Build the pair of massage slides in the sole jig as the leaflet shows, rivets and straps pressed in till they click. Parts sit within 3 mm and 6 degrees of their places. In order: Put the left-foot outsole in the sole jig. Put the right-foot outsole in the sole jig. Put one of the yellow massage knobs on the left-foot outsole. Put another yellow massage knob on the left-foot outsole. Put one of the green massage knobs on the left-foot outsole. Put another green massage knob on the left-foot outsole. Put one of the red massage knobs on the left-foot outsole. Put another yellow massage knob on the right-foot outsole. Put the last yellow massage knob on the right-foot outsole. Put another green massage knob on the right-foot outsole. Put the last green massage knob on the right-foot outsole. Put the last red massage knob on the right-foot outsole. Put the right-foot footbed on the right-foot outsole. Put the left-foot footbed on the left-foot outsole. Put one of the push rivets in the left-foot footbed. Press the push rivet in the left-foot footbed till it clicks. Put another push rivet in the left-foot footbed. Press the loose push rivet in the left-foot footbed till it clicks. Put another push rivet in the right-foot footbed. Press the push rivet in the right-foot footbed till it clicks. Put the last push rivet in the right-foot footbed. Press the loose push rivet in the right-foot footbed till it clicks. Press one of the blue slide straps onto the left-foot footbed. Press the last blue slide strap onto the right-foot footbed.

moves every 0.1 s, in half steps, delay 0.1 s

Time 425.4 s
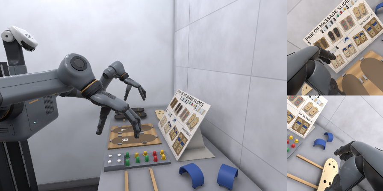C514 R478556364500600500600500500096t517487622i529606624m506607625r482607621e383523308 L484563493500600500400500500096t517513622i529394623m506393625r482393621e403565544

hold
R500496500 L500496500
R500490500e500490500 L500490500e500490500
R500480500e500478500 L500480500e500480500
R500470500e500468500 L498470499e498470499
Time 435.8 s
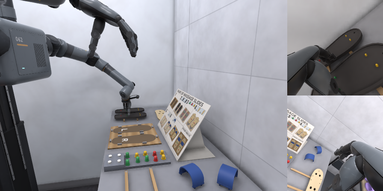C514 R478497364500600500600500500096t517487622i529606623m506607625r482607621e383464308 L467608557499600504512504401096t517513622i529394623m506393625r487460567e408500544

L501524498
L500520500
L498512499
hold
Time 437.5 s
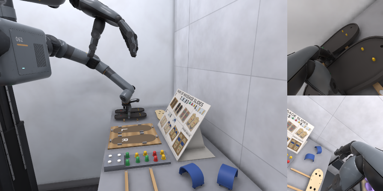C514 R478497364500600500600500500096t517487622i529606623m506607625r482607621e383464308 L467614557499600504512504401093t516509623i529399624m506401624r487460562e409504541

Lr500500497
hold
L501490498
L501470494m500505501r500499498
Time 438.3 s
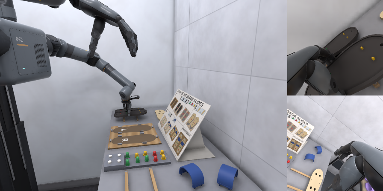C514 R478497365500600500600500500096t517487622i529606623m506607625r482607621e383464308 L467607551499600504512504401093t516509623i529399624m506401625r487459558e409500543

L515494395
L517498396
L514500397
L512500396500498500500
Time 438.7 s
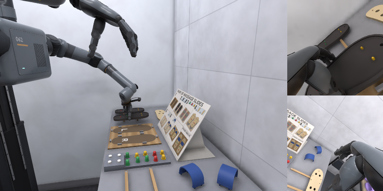C514 R478497364500600500600500500096t517487622i529606623m506607625r482607621e383464308 L471605525499600504512504401093t516510623i529399624m506401625r487458557e416502536

L513504399
L514510408
L510518430
L505526459
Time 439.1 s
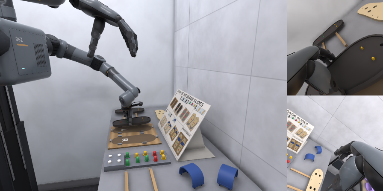C514 R478497364500600500600500500096t517487622i529606623m506607625r482607621e383464308 L473607504499600504513504401093t516510623i529399624m506401625r487458557e423507525

L501524483
L500510496
hold
hold
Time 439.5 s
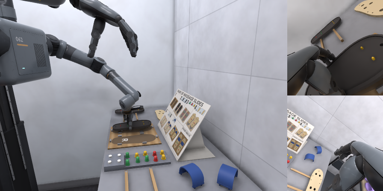C514 R478497364500600500600500500096t517487622i529606623m506607625r482607621e383464308 L473610501499600504513504401093t516510623i529399624m506401625r487458557e424511519

hold
L500502500499500502500
L502506501498500504500
L502510501498500506500
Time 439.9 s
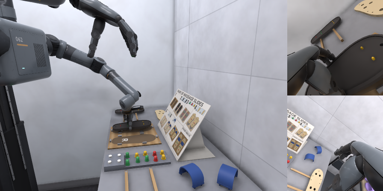C514 R478497364500600500600500500096t517487622i529606623m506607625r482607621e383464308 L473611501498600504513504401093t516510623i529399624m506401625r487458557e424511519

L502512501498500506500t502488503i499508502r500499499
L502510501498500504500
L500510500
L498510499
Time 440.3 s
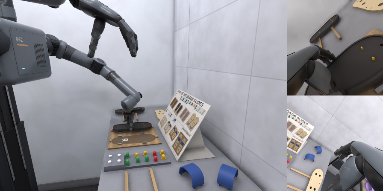C514 R478497364500600500600500500096t517487622i529606623m506607625r482607621e383464308 L474613501495600502513503401093t517509623i529399625m506401625r486457556e425512517

L500510500
L500510500
L500508500
hold
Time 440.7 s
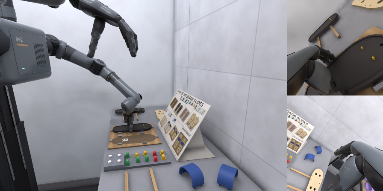C514 R478497364500600500600500500096t517487622i529606623m506607625r482607621e383464308 L474615501495600502513503401093t517510623i529399625m506401625r486457556e424514516

L500500500
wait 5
Lt500492502i500505501m500503500
Lt500498500i500502500m500501500
Lt500501500i500499500m500499500
Lt500501500i500498500m500498500
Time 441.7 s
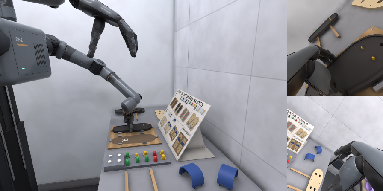C514 R478497364500600500600500500096t517487622i529606623m506607625r482607621e383464308 L474616501495600502513503401094t517510623i529399624m506401625r486457556e424514516

Lt500501500i500499501m500498500
Lt500502500i500498500m500497500
Li500498499m500496500
Li500497499m500497500
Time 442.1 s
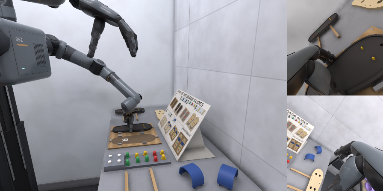C514 R478497364500600500600500500096t517487622i529606623m506607625r482607621e383464308 L474616501495600502513503401096t517512622i529396624m506399625r486457556e424514516

Lt501501500i500498499
Li500499500
L500498500
hold
L500496500
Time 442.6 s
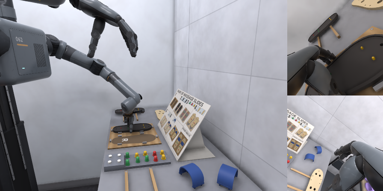C514 R478497364500600500600500500096t517487622i529606623m506607625r482607621e383464308 L474616501495600502513503401096t517514622i529394623m506396625r486457556e424514516

L500494500t500499500m500497500r500502504
L499490502t499499500r500503506
L498476504r500502507
L498462514r500501506
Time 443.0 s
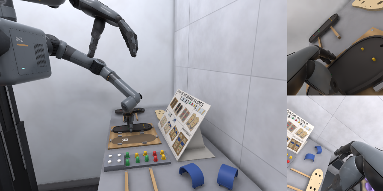C514 R478497364500600500600500500096t517487622i529606623m506607625r482607621e383464308 L474614501495600502513503401096t518514622i529394623m506394625r487459559e425513517

L494458543r500500505
L490462574
L486474592500500500500
L484486598
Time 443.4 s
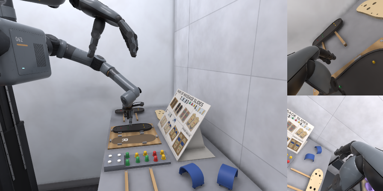C514 R478497364500600500600500500096t517487622i529606623m506607625r482607621e383464308 L473606510495600503513503401096t517513622i529394623m506393625r487460566e422506526

L484492602501500498500
L484494602
L484496602
L484494602501500498500
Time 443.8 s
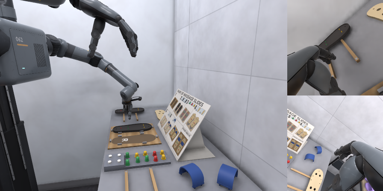C514 R478497364500600500600500500096t517487622i529606623m506607625r482607621e383464308 L470604532496600503513503401096t517513622i529394623m506393625r487460566e415500538

L484494602
L484494602501502498500
L485494600
L484494602501500498500
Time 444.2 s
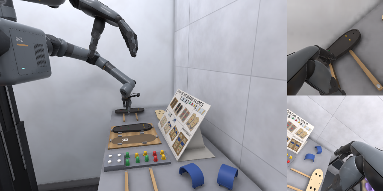C514 R478497364500600500600500500096t517487622i529606623m506607625r482607621e383464308 L467602554497600503512503401096t517513622i529394623m506393625r487460566e408496545

L484494602
L485496600501500498500
L486502592
L488510578501500498500
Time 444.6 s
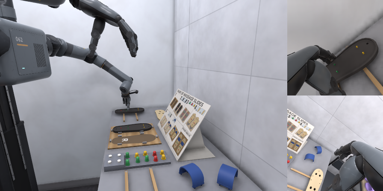C514 R478497364500600500600500500096t517487622i529606623m506607625r482607621e383464308 L464602577498600503512503401096t517513622i529394623m506393625r487460566e403495549

L491520551
L496524524
L499516508
hold
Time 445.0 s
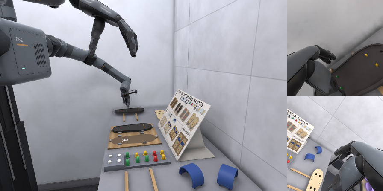C514 R478497364500600500600500500096t517487622i529606623m506607625r482607621e383464308 L462605589499600503512503401096t517513622i529394623m506393625r487460566e402498548

hold
hold
L501510498
L504522495
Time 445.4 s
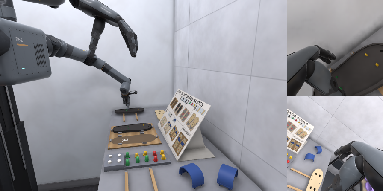C514 R478497364500600500600500500096t517487622i529606623m506607625r482607621e383464308 L462606589499600503512504401096t517513622i529394623m506393625r487460566e402499548

L504530495
L501530498
L498526499
L500518500
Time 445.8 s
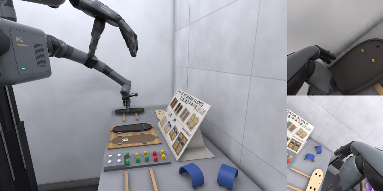C514 R478497364500600500600500500096t517487622i529606623m506607625r482607621e383464308 L463611589499600503512503401096t517513622i529394623m506393625r487460566e404504545

L500510500
hold
hold
hold
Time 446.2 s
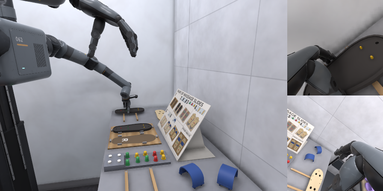C514 R478497364500600500600500500096t517487622i529606623m506607625r482607621e383464308 L463615589499600504512504401096t517513622i529394623m506393625r487460566e405506543

Lt500491502i499505502m500505500
Lt500486502i499511502m500511500
Lt500486501i499506501m500511499
Lt500498502i500502501m500499500
Lt501493504i500503501m500499500r500500499
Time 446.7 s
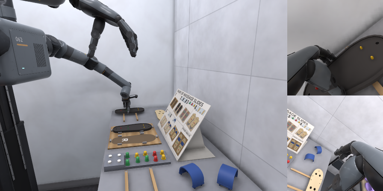C514 R478497364500600500600500500096t517487622i529606623m506607625r482607621e383464308 L463614589499600503512503401096t516510620i529396624m506398624r487460566e405506543

Lt501492504i500506502m500502501r500500497
Li499508502m500505501
Lt500491502r500500497
Lt500489502r500500497
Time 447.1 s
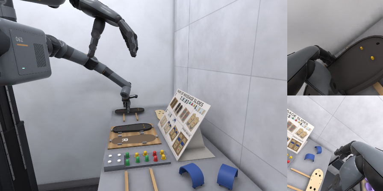C514 R478497364500600500600500500096t517487622i529606623m506607625r482607621e383464308 L463614589499600504512504401094t517509623i529398625m506399625r487460564e405506543

Lt500487503
Lt501487503i500506502m500503500r500500497
L502492496
L501474492r500500497
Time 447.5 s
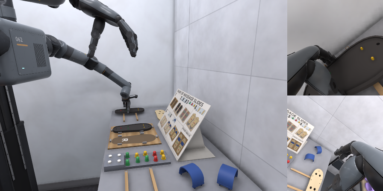C514 R478497364500600500600500500096t517487622i529606623m506607625r482607621e383464308 L463614589499600504512504401093t516508623i529398625m506399625r487460561e405506543

L503462473500500500500
L509466439
L513478414r500499499
L514488402
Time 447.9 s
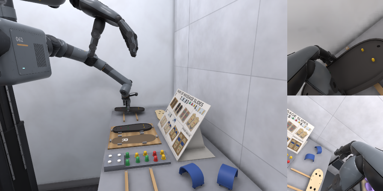C514 R478497365500600500600500500096t517487622i529606623m506607625r482607621e383464308 L464608579499600504512504401093t516508623i529398625m506399625r487460558e404499547

L515496400
L515500400r500499499
L516500398
L514498397502500501500
